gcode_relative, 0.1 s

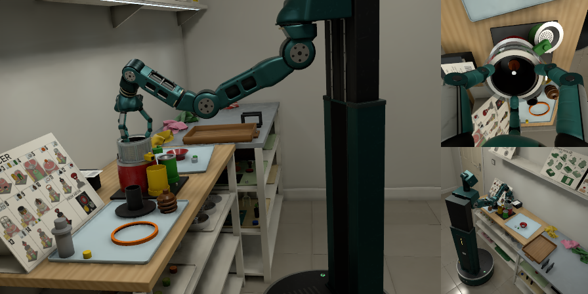R 638 -197 985, 0 0 -100, -49 87 0, 80, tips 0 -48 152, 42 24 152, -42 24 152. Base. Camera 659 1332 1320, -21 -94 -26, -97 24 -9

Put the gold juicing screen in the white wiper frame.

G91 G1 X0.3 Y-0.2 Z5.2 A0.0 B0.0 C0.0 S82.6
M100 (middle) 0.1 -0.2 1.0
